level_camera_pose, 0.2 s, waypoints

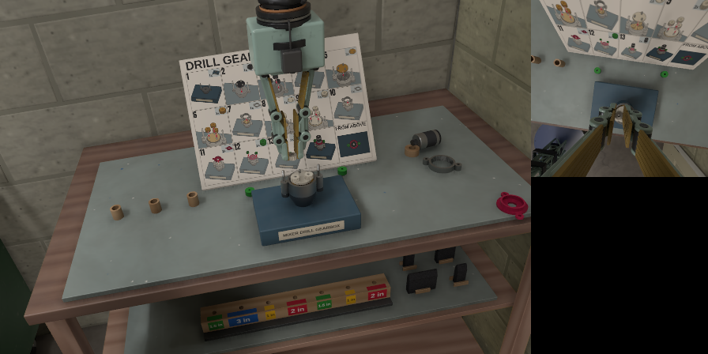R 1 461 774, -2 100 -1, 99 3 15, 15. Camera 637, -6 56 82, 99 11 0
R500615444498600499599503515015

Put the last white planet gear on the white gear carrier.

R503620445500600500599500515008
